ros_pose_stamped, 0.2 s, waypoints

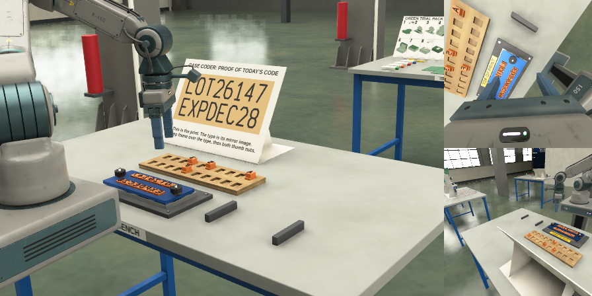R 387 -57 178, 2 -2 -100, -89 -46 -1, 80. Base. Camera -540 -919 535, 76 57 -29, 59 -81 -5
pose: {position: {x: 0.3873, y: -0.0573, z: 0.1782}, orientation: {x: 0.854, y: -0.520, z: 0.013, w: 0.004}}
gripper: {position: 0.0800}
base: {forward: 0.0000, left: 0.0000, turn_left: 0.000}

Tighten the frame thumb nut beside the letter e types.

pose: {position: {x: 0.3813, y: -0.0558, z: 0.1872}, orientation: {x: 0.855, y: -0.519, z: 0.011, w: 0.005}}
gripper: {position: 0.0806}
